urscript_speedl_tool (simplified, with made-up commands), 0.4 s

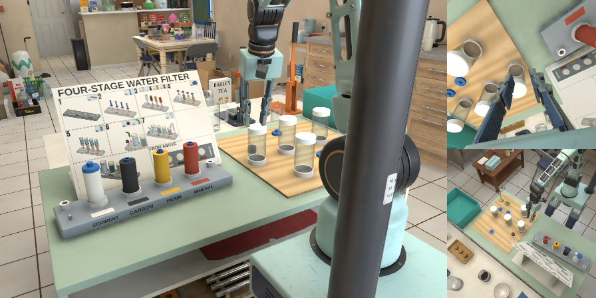R 77 308 926, -5 98 21, -98 -1 -22, 33. Base. Camera 483, -1 39 92, 100 2 0

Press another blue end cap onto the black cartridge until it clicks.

speedl(in_tool([-0.043, -0.230, 0.055, 0.11, -0.04, 0.48]), a=5)
rq_move(195)
set_base([0.000, 0.000, 0.000])
